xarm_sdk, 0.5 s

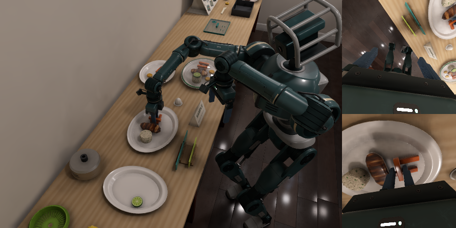R 572 -227 32, -1 0 -100, -62 -79 1, 22. L 407 88 316, 0 0 -100, 0 -100 0, 110. Base. Camera 839 765 1039, -24 -68 -69, -94 33 0
right.set_servo_cartesian([571.6, -226.8, 32.0, 179.7, 0.2, -38.2])
right.set_gripper_position(166)
left.set_servo_cartesian([407.3, 87.6, 316.4, 180.0, 0.0, 0.0])
left.set_gripper_position(850)
base.move(0.0, 0.0, 0.0)

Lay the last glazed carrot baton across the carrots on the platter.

right.set_servo_cartesian([548.0, -290.1, 75.6, 179.7, 0.1, -28.3])
